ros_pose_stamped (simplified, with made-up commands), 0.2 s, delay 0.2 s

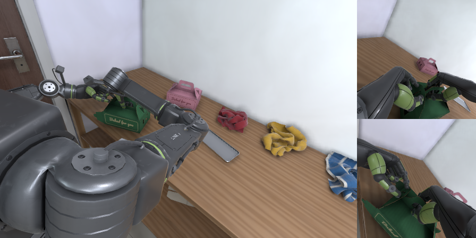R 529 43 85, 10 3 -99, 96 27 10, 0, tips 17 42 123, 23 55 125, 6 51 125, -13 49 122, -27 50 109. L 528 114 104, 3 -95 -31, -100 -3 0, 12, tips 15 -27 124, 16 -66 125, 6 -44 74, -10 -40 66, -22 -39 60. Base. Camera -42 -320 540, 78 15 -61, 28 -95 12
right_pose: {position: {x: 0.5293, y: 0.0431, z: 0.0851}, orientation: {x: 0.601, y: 0.797, z: 0.041, w: 0.029}}
right_gripper: {position: 0.0000}
right_thumb: {thumb_x: 0.0174, thumb_y: 0.0422, thumb_z: 0.1234}
right_index: {index_x: 0.0232, index_y: 0.0549, index_z: 0.1246}
right_middle: {middle_x: 0.0059, middle_y: 0.0510, middle_z: 0.1250}
right_ring: {ring_x: -0.0125, ring_y: 0.0490, ring_z: 0.1221}
right_little: {little_x: -0.0274, little_y: 0.0505, little_z: 0.1094}
left_pose: {position: {x: 0.5276, y: 0.1138, z: 0.1045}, orientation: {x: 0.580, y: -0.565, z: 0.422, w: 0.408}}
left_gripper: {position: 0.0123}
left_thumb: {thumb_x: 0.0149, thumb_y: -0.0274, thumb_z: 0.1243}
left_index: {index_x: 0.0156, index_y: -0.0659, index_z: 0.1255}
left_middle: {middle_x: 0.0062, middle_y: -0.0436, middle_z: 0.0741}
left_ring: {ring_x: -0.0098, ring_y: -0.0402, ring_z: 0.0659}
left_little: {little_x: -0.0215, little_y: -0.0391, little_z: 0.0597}
base: {forward: 0.0000, left: 0.0000, turn_left: 0.000}

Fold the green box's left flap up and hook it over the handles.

right_pose: {position: {x: 0.5291, y: 0.0433, z: 0.0841}, orientation: {x: 0.601, y: 0.797, z: 0.041, w: 0.029}}
right_thumb: {thumb_x: 0.0194, thumb_y: 0.0722, thumb_z: 0.1073}
right_index: {index_x: 0.0199, index_y: 0.0381, index_z: 0.1169}
right_middle: {middle_x: 0.0049, middle_y: 0.0391, middle_z: 0.1183}
right_ring: {ring_x: -0.0125, ring_y: 0.0488, ring_z: 0.1220}
right_little: {little_x: -0.0273, little_y: 0.0509, little_z: 0.1094}
left_pose: {position: {x: 0.5272, y: 0.1003, z: 0.0979}, orientation: {x: 0.581, y: -0.565, z: 0.420, w: 0.408}}
left_gripper: {position: 0.0129}
left_thumb: {thumb_x: 0.0155, thumb_y: -0.0277, thumb_z: 0.1246}
left_index: {index_x: 0.0154, index_y: -0.0662, index_z: 0.1255}
left_middle: {middle_x: 0.0061, middle_y: -0.0435, middle_z: 0.0741}
left_ring: {ring_x: -0.0098, ring_y: -0.0402, ring_z: 0.0660}
left_little: {little_x: -0.0213, little_y: -0.0391, little_z: 0.0598}
